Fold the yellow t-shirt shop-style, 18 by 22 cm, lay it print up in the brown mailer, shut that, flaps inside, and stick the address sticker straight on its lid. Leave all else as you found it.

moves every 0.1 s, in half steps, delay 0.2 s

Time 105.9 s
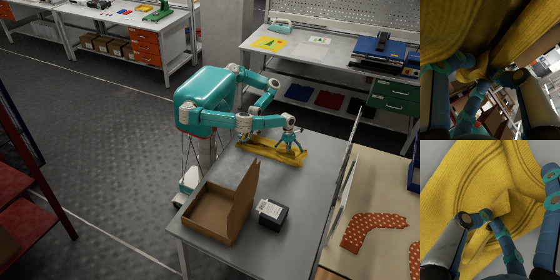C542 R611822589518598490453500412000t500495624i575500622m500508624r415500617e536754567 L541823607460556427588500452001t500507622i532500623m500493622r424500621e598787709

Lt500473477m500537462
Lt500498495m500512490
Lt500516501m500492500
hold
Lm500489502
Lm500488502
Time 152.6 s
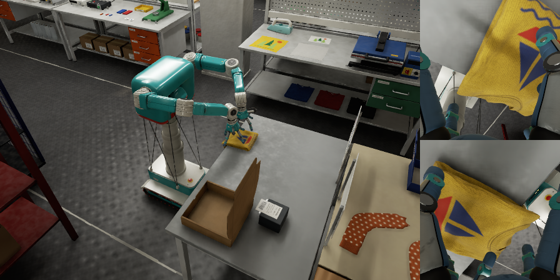C542 R527815611521598493429520568126t500428623i596500609m500575622r408500612e454735584 L543816640517598487570479432126t500572623i596500609m500426622r404500608e530747720

R450486525484500470500 L453488531484500470500
R453494523484500470500 L457494526484500470500e502480515
R459500520484500470500i501500499e499478514 L461504524485500469500
R462506519484502470500e508492518 L463510525485500469500
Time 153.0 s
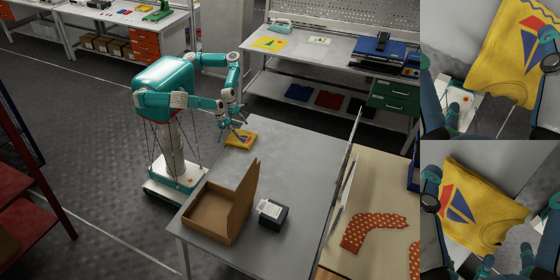C542 R517812615542589481436544563126t500427623i596500609m500573623r408500612e449724584 L534813646539589475563455437126t500573623i596500609m500427623r404500608e531741726

R463508520484500468500 L463516525484500470500
R465512519484500468500 L466522521484500470500
R467516518484500470500 L467524518483500468500
R472518515484500470500 L470528516483500468500
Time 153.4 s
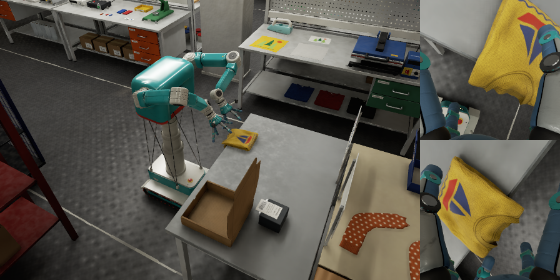C542 R510813619561574471448564557126t500427623i595500609m500573623r408500612e452725587 L527815651557574465550435443126t500573623i596500609m500427623r404500608e531745724

R475520514483500468500r498500498e531564519 L475532514484500470500e487550459
R479522512483502468500e528576517 L480534509484500470500e476536445
R484524509484502470500r496500496e528576526 L483540507484500470500e461512417
R486530508483500468500e526574536 L486548508483500468500e439504390
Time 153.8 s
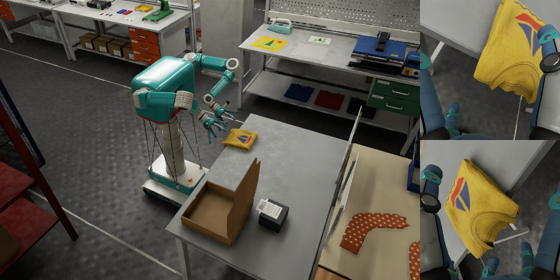C542 R504817622575554463465581548126t500427623i595500609m500573623r408500612e458738591 L522822654572555457534419452126t500573623i596500609m500427623r404500608e528755716

R487536505484500470500e525572546 L490552508484500468500e429520393
R489538504485500472500e524562555 L492554507486498471500e430546415
R494534506486500475500e520550562 L494552506487498477500e440558442
R497528506488502482500e513544552 L496546505489500481500e456558465
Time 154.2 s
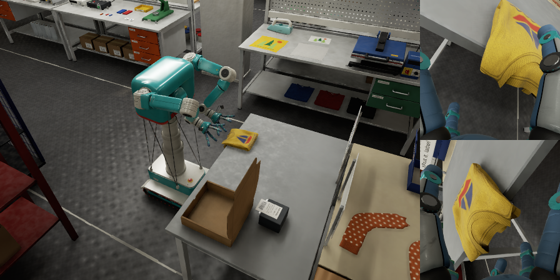C542 R502824623585532458484591538126t500427623i595500609m500573623r408500612e464753601 L519833655582531452513408463126t500573623i596500609m500427623r404500608e514759695

R497518504491502489500e507534533 L496532502492500486500e470548482
R499508503 L498516501
R500500500499500498500
Rr498500498
